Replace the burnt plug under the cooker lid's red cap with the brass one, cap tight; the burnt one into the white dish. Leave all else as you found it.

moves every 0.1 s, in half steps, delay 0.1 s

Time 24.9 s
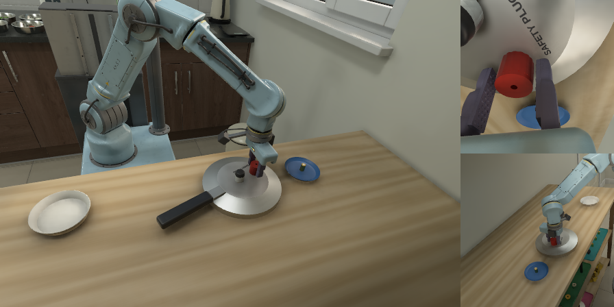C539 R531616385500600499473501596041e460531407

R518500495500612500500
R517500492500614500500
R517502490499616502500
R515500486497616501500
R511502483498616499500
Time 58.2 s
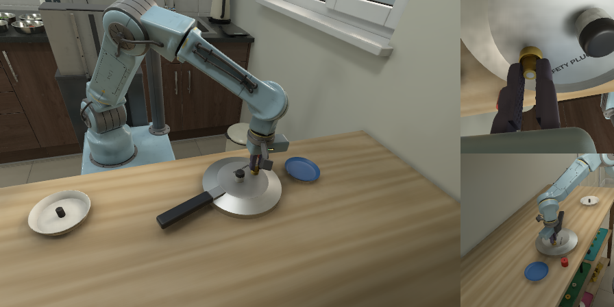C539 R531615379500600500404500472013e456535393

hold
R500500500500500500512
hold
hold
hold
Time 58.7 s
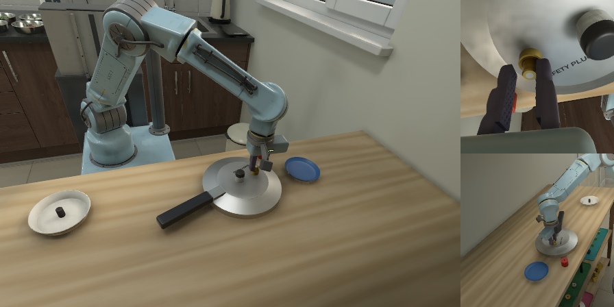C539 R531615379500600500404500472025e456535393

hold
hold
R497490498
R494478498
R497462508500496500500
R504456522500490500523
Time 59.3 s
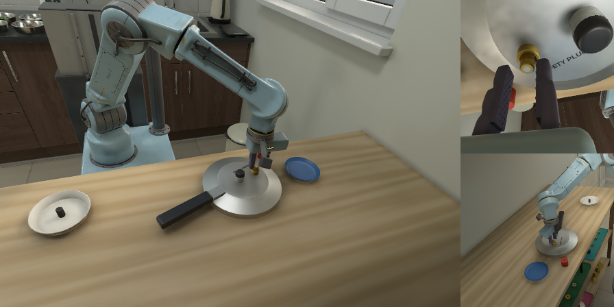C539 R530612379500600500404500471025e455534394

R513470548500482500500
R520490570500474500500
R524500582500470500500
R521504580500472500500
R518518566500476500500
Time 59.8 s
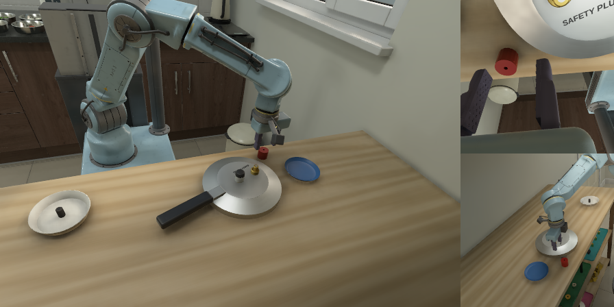C539 R534607395500600500412500452048e456532399

R515532549500482500500
R508536527500490500500
R502530511
R500516500
hold
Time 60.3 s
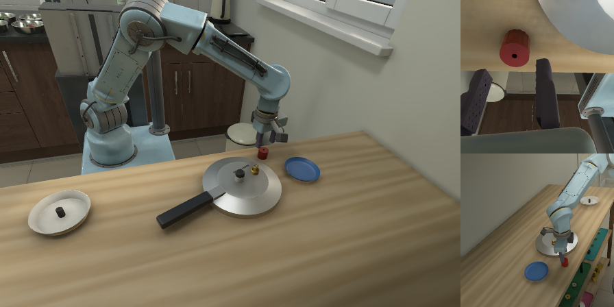C539 R537614404500600500418500442048e461534401

hold
hold
R504516505500500500496
R507532507
R507540505
R503536502
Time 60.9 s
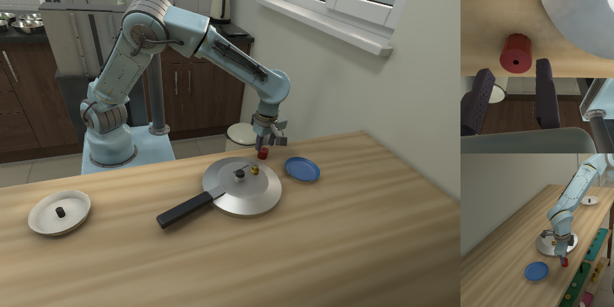C539 R538618405500600500418500442044e463536400

R503528502
R503520502
R502508501
hold
R500500500
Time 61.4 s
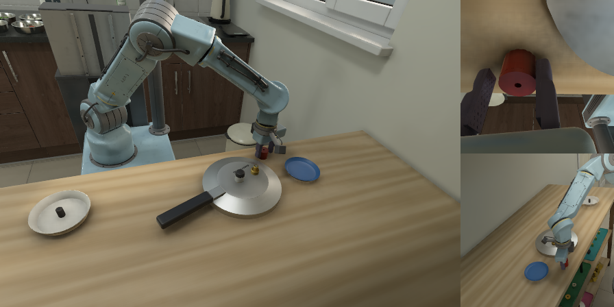C539 R539625406500600500418500442044e466538399

R500500500500500500460
R500500500500500500460
R500500500500500500460
hold
hold
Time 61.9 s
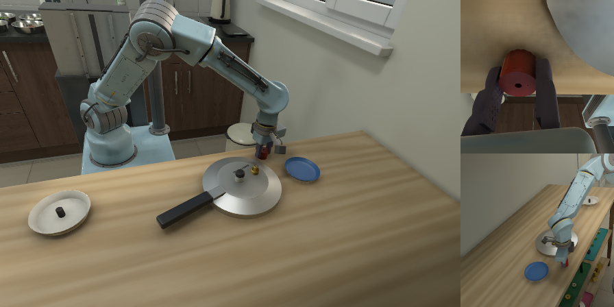C539 R539625406500600500418500442032e466538399

hold
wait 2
R500484500
R500466500
R500444500
R500430493
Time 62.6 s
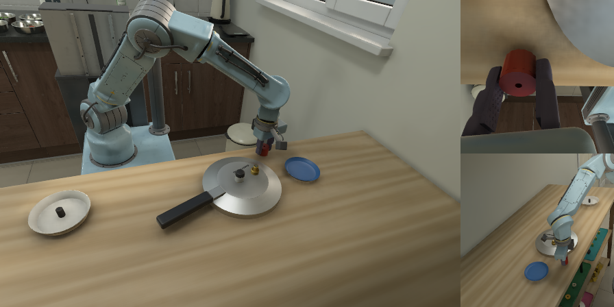C539 R538620406500600500418500442032e465537400

R490428469
R481444443
R474468422
R471490415e474494478
R470500412e477498477
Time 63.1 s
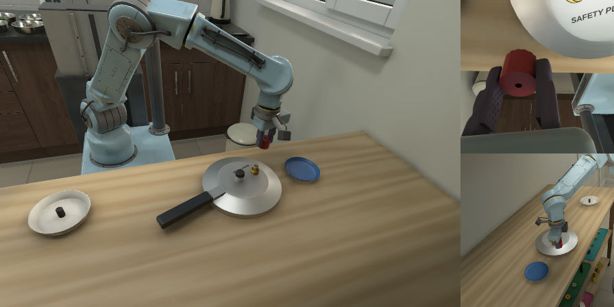C539 R534606392500600500418500442032e457533399

R474502424
R481508446
R489512470
R496508488
hold
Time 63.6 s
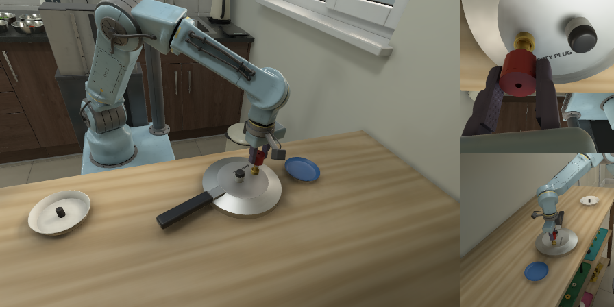C539 R529607377500600500418500442032e453533393

hold
hold
R499510502
R499520502
R500526500
R502526501
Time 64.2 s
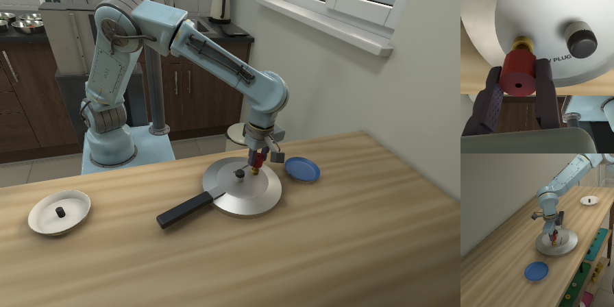C539 R529609377500600500418500442032e453533393

R502522501
R499516502
R498514499
R500512500
R500508500
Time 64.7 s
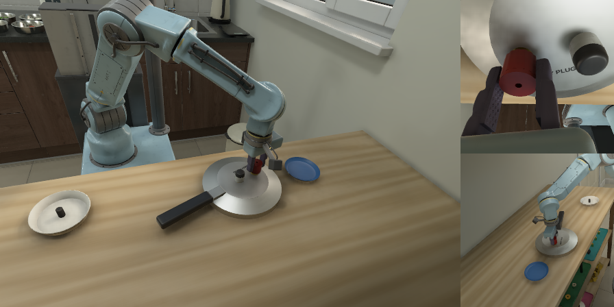C539 R529615377500600500418500442032e454535391

hold
hold
R499504502500518500500
R497502505500542500500
R496504509500568500500
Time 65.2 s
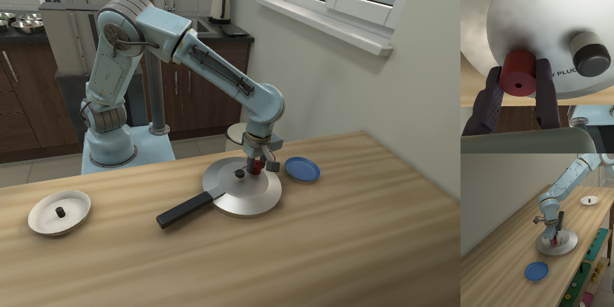C539 R529616378500600500413500450032e455535392

R497504512500588500500
R498504513500598500500
R500504514500606500500
R503504514499606502500
R505504513499606502500
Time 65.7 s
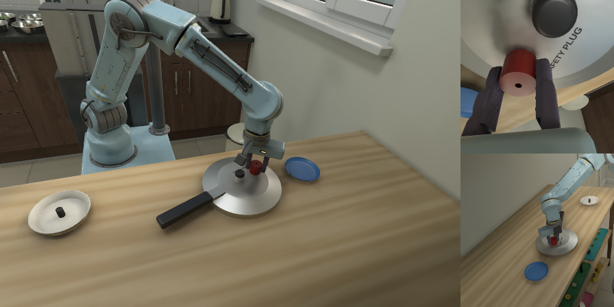C539 R529616381501600500405501533032e456532398

R509504511499608502500
R510504510499610502500
R513504506500610500500
R512504503500612500500
R513504502499612502500
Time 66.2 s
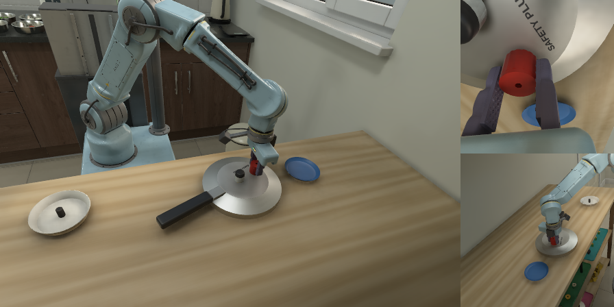C539 R531616383500600500477500597032e460532405

R514504497499612502500
R513504495500614500500
R513504492500616500500
R510504490499616502500
R509504487499618502500
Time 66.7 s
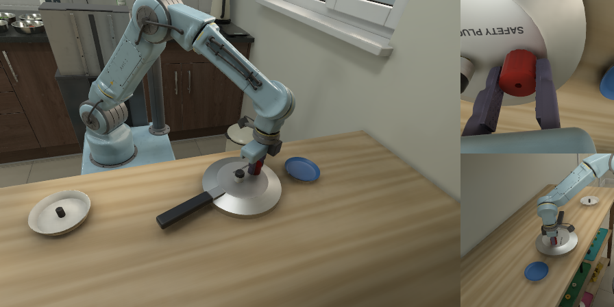C539 R535616382500600500573500569032e465534411

R505504486500618500500e524510529
R501504484500618500500e521510529
R498504484499618502500e520510524
R496504485499616502500
R492504487499618502500
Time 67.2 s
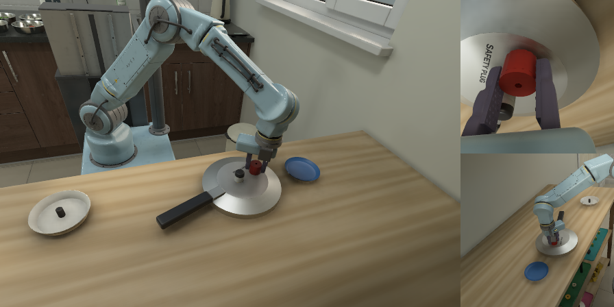C539 R536616378500600501594500467032e471536418

R489504488499616502500
R487504491499616502500
R486504493499616502500
R485504497499620502500
R486502500497618501500
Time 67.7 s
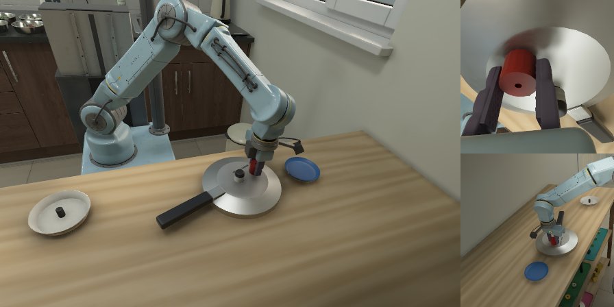C539 R533616376500600501515501401032e474538425

R485502504497616501500
R486502507497616501500
R487502508497606501500
R490500508499586502500e523522545
R494500505499558502510e527528542
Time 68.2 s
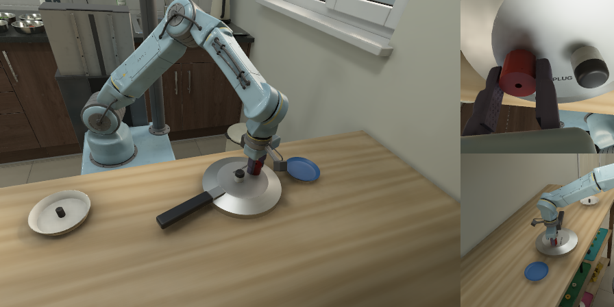C539 R529616377501600501423501436032e478541435

R498498503497528501509e518520527
hold
R500500500500500500500
R501500498500490500500
R500500493500470500500
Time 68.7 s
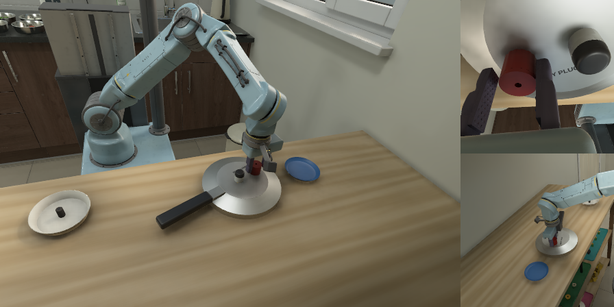C539 R529616378500600500413500451041e481544441

R502500489502442501500
R506502487502412501500
R512500489500394500500
R517500492500388500500
R519500496502386501500
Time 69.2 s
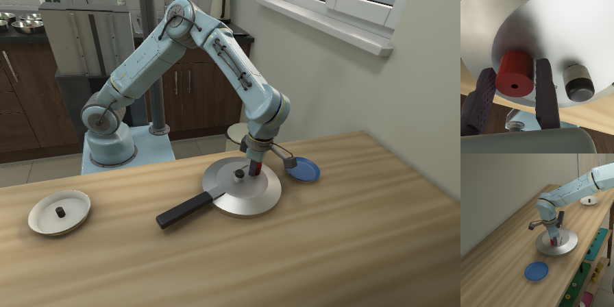C539 R530616375500600500466500406041e478541433

R520500499502386501500
R519500504503386499500
R517500507503386499500
R515500510500386500500
R513500516500386500500
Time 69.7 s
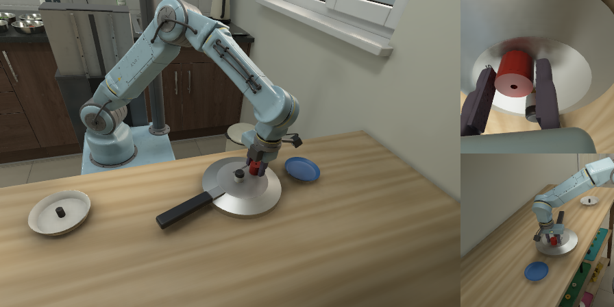C539 R535616376500600500567500425041e475538423

R509500518502388501500
R505500518502386501500
R501500520500386500500
R496500519500386500500
R493500517502386501500e483490486
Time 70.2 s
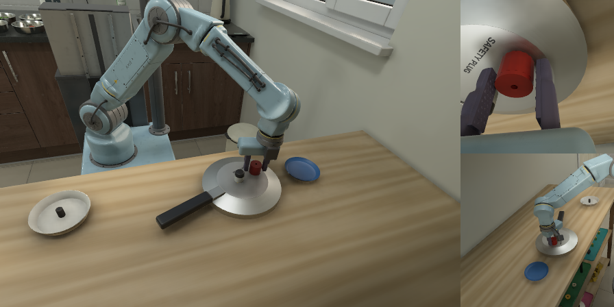C539 R537616381500600500597500522041e470536417

R490502515502388501500e483490486
R487500515502386501500e477488484
R483498510501386498500e475488480
R481500506501388498500
R481500504500390500500
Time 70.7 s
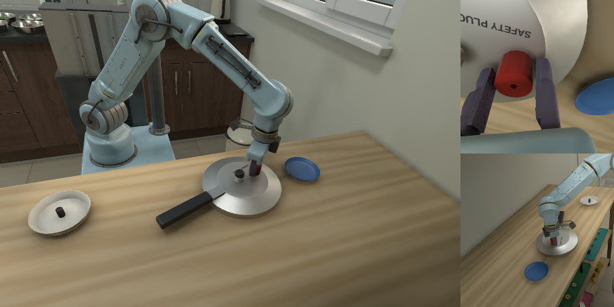C539 R533616384500600500528500596041e465533412

R481500499500390500500
R483500496502392501500
R484500492502392501500
R486500488501392498500
R489500485501394498500
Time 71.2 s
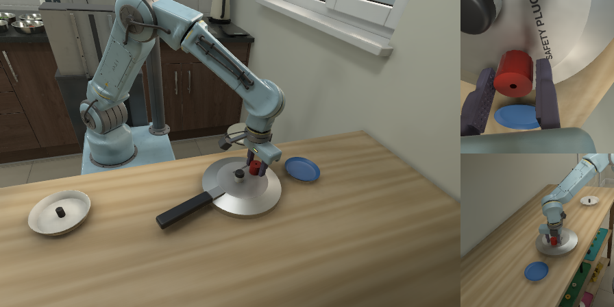C539 R529616383500600500432500574041e459531405

R491500484500396500500
R494500484500396500500
R500500483500396500500
R504502483502398501500
R506500487502410501500
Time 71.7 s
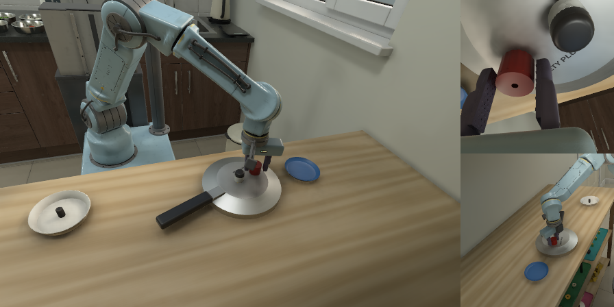C539 R527616379500600499401500484041e455532397

R508500491501428498460
R508500496501454498500
R504500498500480500500
hold
hold
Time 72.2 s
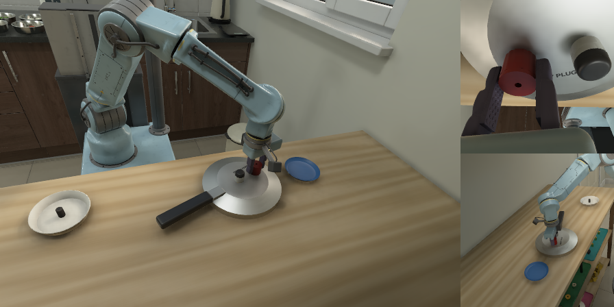C539 R529616377500600500419500442032e455535392

hold
R499502502500520500500
R497502505500544500500e506492519
R496504509499570502500
R497504512499588502500
R500504514500600500500
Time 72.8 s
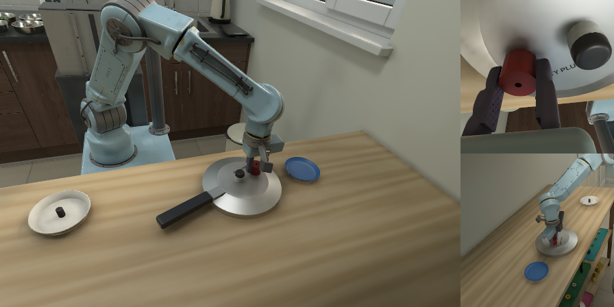C539 R528616378500600500405500468032e455533395

R503504514499604502500
R505504513499608502500
R507504512499606502500
R509504511499606502500
R510504510499606502500
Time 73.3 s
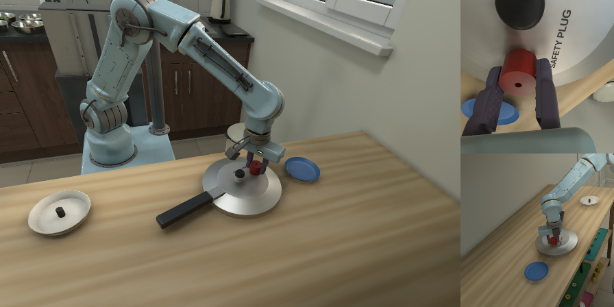C539 R529616382501600500420500560032e458532403

R513504506499608502500
R512504503500610500500
R513506502500610500500
R514506497499612502500
R513506495499614502500
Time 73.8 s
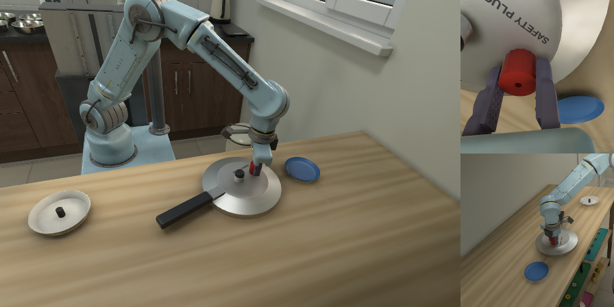C539 R533616383501600500508500600032e463532409

R513506492500614500500
R510506490500616500500
R508506488499616502500e525514527
R505506486499618502500e527514528
R500506486499616502500e522512525
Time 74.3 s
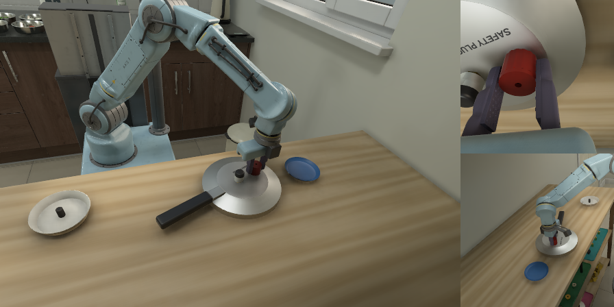C539 R536616381500600500592500540032e469535415

R498506484499618502500e520510524
R495506487499616502500e519510525
R492506487499618502500e518510527
R490506490499618502500e517512528
R487506491499618502500e517512531
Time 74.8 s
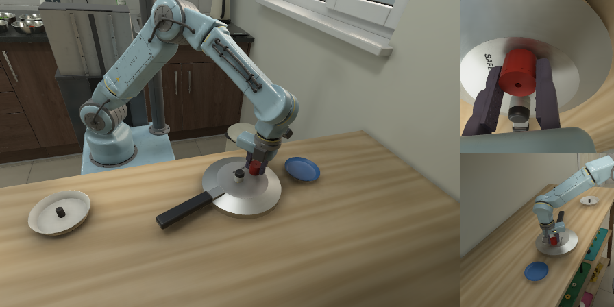C539 R535616377500600500579500438032e473537422

R486506495499618502500
R485506497499618502500
R484506502497618501500
R485506504497618501500
R487504508499616502500
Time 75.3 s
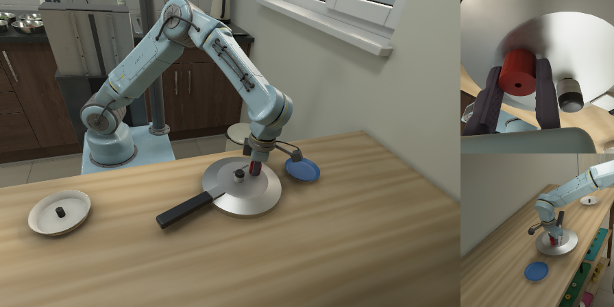C539 R531616376500600500480500402032e477540431

R489504509499610502500
R492502509497590501500
R494502505499560502510e521524536
R496502502499530502509
R499502502
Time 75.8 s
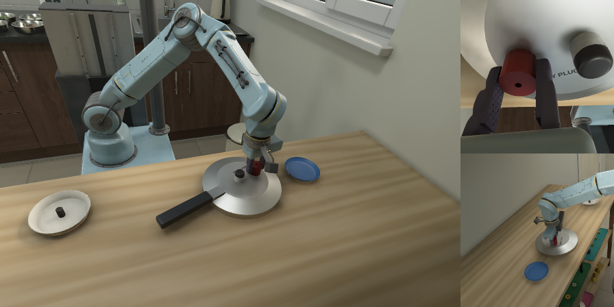C539 R529616378501600501412501452033e482545441

hold
R500500500499492502500
R499500494500472500500
R501500488500446500500
R505500486500416500500
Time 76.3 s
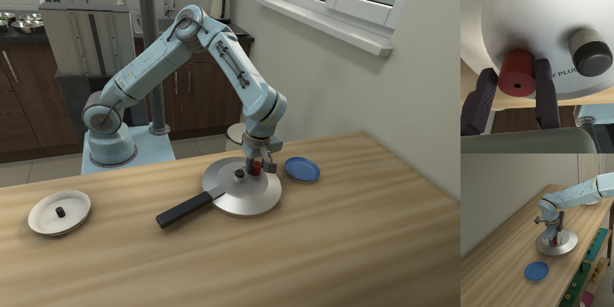C539 R529617378500600500415500448041e482545441

R512500489502394501500
R517500490502386501500
R519500494500386500500
R520500499501386498500
R519500504503388499500
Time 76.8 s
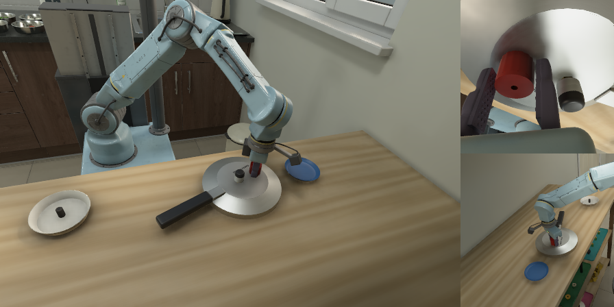C539 R532617375500600499493499400041e477540430

R519500508502386501500
R517500511500386500500
R514500515500386500500
R510500517502386501500
R506498519502386501500
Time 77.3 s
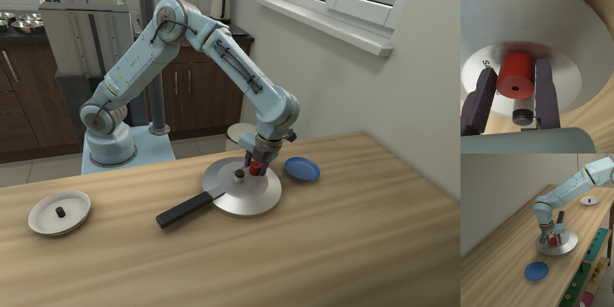C539 R536617377500600500584500446041e474538421

R502500518502386501500
R496500519500384500500e483490486
R495500518500386500500e482490488
R490500518500386500500e480488484
R485502514502386501500e477488480
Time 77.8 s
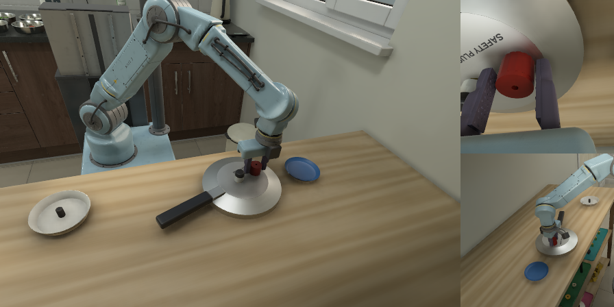C539 R537616382500600499588500548041e469535416

R483498510502386501500
R483500508502386501500
R483500503501388498500
R481500499501390498500
R482498495500392500500
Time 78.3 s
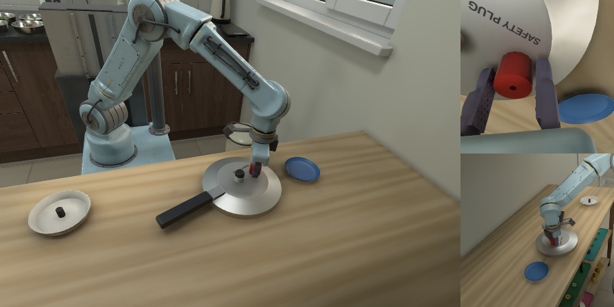C539 R532617385500600500500500600041e463532410

R483500493502392501500
R485500490502394501500
R487500487500394500500
R491500484501396498500
R494500484503396499500
